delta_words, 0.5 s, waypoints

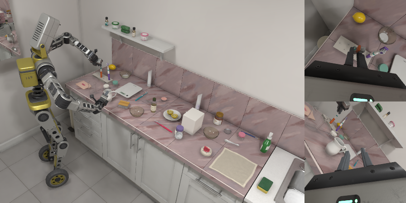R -276 1155 1716, 19 -1 98, 42 -90 -9, 34. L -410 1160 2208, 22 76 61, 94 0 -34, 11. Base. Camera 1325, 4 57 82, 100 -8 0

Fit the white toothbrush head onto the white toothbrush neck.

R right 0 L right 7 down 13 away 18 tipaway 0 close 11 B500500500
